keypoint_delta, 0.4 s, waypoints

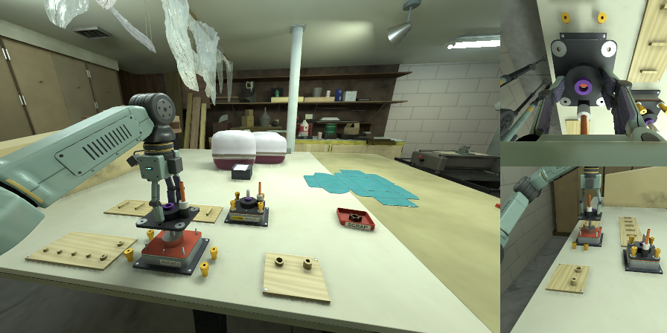R -217 228 394, 0 100 0, 14 0 99, 61. Base. Camera 376, 0 28 96, 100 0 0

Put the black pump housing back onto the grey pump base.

R500523500501500508499500492 B500500500
